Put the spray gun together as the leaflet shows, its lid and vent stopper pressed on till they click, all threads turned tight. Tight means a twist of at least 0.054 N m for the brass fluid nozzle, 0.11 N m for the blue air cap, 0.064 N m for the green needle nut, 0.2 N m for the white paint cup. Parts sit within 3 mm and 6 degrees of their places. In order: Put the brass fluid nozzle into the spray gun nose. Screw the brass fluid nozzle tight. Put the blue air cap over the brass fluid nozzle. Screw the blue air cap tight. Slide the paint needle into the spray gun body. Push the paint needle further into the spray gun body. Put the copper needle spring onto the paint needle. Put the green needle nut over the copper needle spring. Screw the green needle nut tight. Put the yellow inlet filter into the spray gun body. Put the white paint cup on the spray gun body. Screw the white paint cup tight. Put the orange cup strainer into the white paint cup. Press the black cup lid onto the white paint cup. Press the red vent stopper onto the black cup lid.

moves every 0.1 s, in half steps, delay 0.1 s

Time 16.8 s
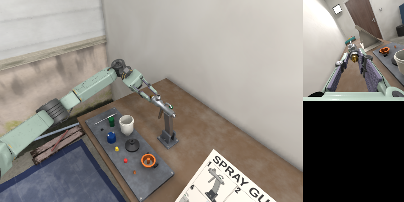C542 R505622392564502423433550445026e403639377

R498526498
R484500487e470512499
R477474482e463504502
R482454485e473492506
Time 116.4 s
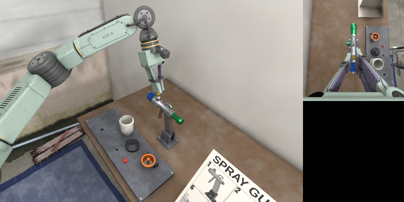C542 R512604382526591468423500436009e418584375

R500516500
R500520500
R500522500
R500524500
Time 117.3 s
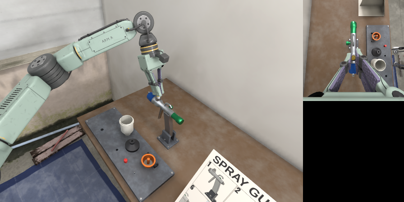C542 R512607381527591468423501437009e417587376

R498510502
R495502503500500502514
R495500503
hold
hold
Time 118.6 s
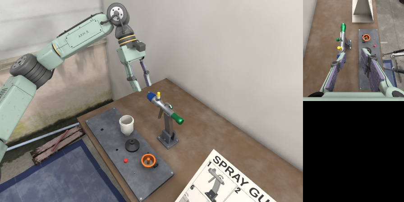C542 R493601380537582456423501436048e399590379

R426586484467502476500
R439590486471502479500
R452584486475502482500
R468572487482500487500e455588478
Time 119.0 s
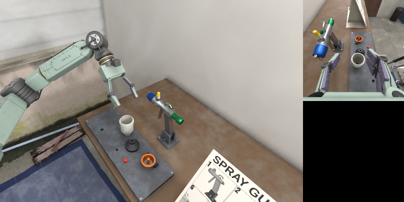C542 R479618377549564441423500436074e377616380

R480558489489500492500e467562480
R493530493e487524492
R498510498498502500500
R500500500
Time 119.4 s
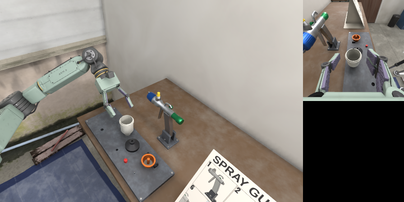C542 R475628375552557437423500436074e370630376

hold
R500504498
R505520493
R512540488
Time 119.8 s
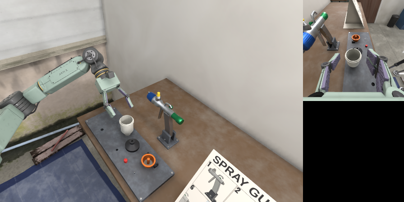C542 R475628375552557437423500436074e370630376

R515550484
R515550484
R513546484
R511546484
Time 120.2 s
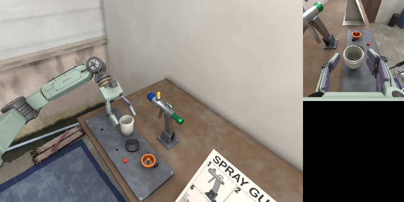C542 R478638372552557437423500437074e371636374

R510542486e497518493
R510536489
R507526493
R505516495
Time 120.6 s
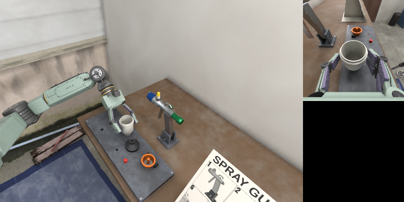C542 R481646369552557437423500437074e371640373

hold
R500502500
R498500500500500500475
hold
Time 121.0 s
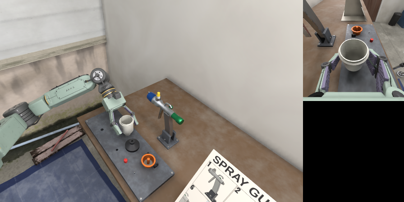C542 R481648369552557437423500437074e371642373

R500500500
hold
hold
hold
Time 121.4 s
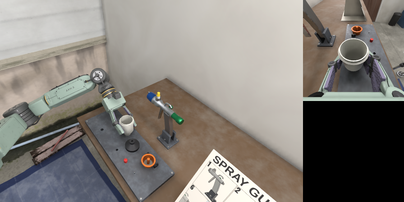C542 R481648369552557437423500437053e371642372

hold
R500500500500500500495
R500498500
R500490500
R500476500
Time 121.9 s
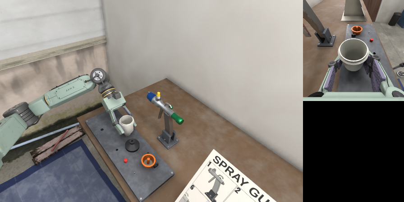C542 R481648369552557437423500437052e371642372

R500460500
R500452500
R500464500
hold
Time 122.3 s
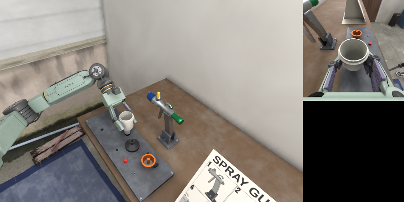C542 R481641369552557437423500437052e372638374

R500498500
hold
R500496500
R508474503500496500500
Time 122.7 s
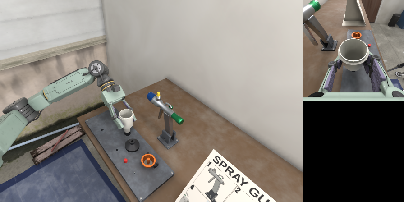C542 R481639369552557437423500437052e372637374

R517446507502490500500
R534418514502480502500e511440518
R549402520502472502500e517424521
R561396524502468500500e521424518
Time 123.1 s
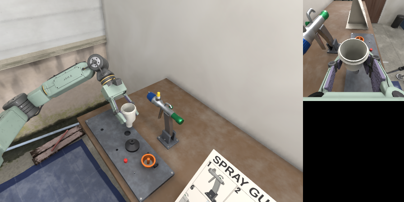C542 R485629370556558441427500431052e374631377

R566396527500464498500e524426514
R568396527498462498500e525426510
R566400529498462498500
R566402527501466496500
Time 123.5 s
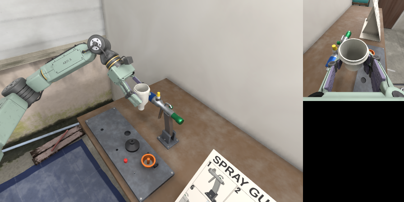C542 R497608376568558456446499416052e379614380

R561418524501474496500
R547452520501482496500e527454498
R532484515500490498500
R515502509498494498500
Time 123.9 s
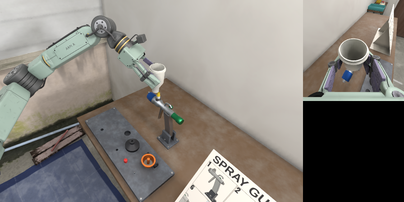C542 R510591381576557470463500407052e387601381

R506502503
hold
hold
R500508500
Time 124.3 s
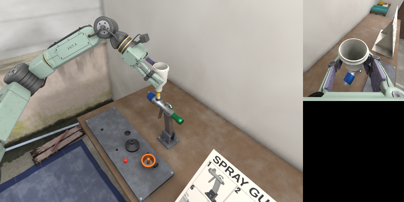C542 R512591382577556471465500406052e388600381

R502516498502500502500
R502520498
R502520498
R500520500
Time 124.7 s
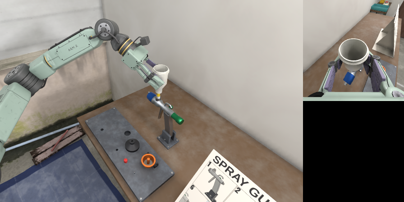C542 R512594382577557472465500406052e388601381

R500520500
R500516500
R500514500
R500514500
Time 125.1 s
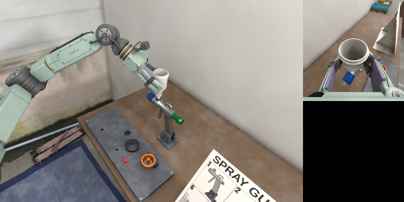C542 R512598382577557472465500406052e387604381

R500512500500504500500
R500508502500516500500
R500506502500530500500
R500506502500538500500
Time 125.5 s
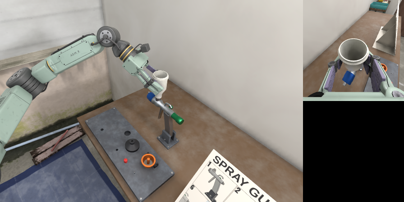C542 R512599381576557468461500408052e388606381

R500506500500538500500e553500501
R500504500500540500500
R500504502500540500500
R500502502500538500500
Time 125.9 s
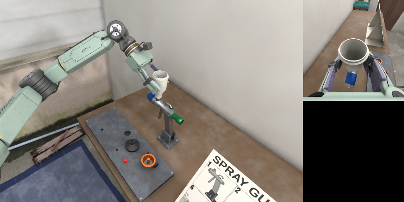C542 R512599381564557449438500422052e399606381

R500502502498534500500
R500502500498524500500
hold
hold
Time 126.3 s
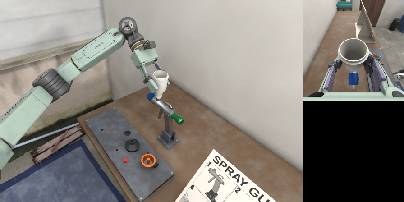C542 R512599382551557435421500439052e412604380

hold
R500498502
R500496502
hold
hold
R500496500500500500510
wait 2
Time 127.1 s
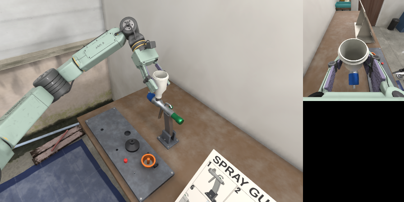C542 R512599382550557435421500439053e412604380

hold
R498500502492496497500
R495498505484488487500
R493498507477482480500
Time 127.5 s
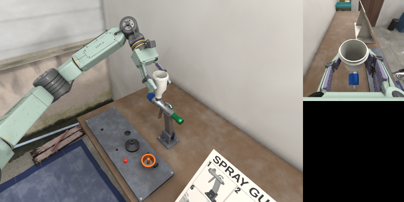C542 R512599381551556435421500439063e412605380

R493498505475480478500e446566507
R495498503474480475500
R495498503476482476500
R495500503476482476500
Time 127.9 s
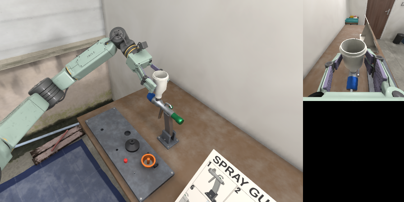C542 R511598383567536435430500428063e401618381

R496500501478480474500
R496504501478480472500
R496502501480482472500e469580477
R494504499483486479500
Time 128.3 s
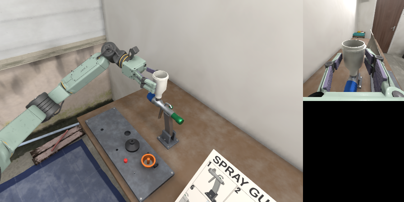C542 R510598383580512442441500419063e393635378

R489502494492492489500
R496500487
R518500479
R537500472
